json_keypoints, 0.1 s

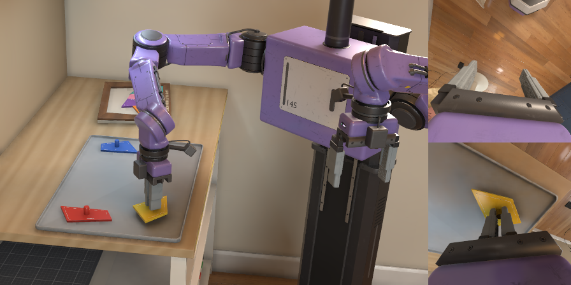R 525 -153 840, 0 0 -100, 29 96 0, 12. L 465 348 1092, 0 0 -100, -87 50 0, 94. Camera 1514 922 1685, -67 -61 -42, -69 73 5
{"right": {"points": [524.1, -153.7, 960.3, 520.0, -168.9, 840.2, 529.4, -137.9, 840.3]}, "left": {"points": [465.1, 348.4, 1211.6, 415.8, 376.7, 1091.6, 514.7, 320.0, 1091.7]}}

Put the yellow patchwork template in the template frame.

{"right": {"points": [506.3, -178.8, 997.9, 502.6, -191.7, 877.9, 510.9, -165.7, 878.0]}, "left": {"points": [464.5, 348.4, 1211.9, 415.3, 376.8, 1091.8, 514.2, 320.0, 1092.0]}}
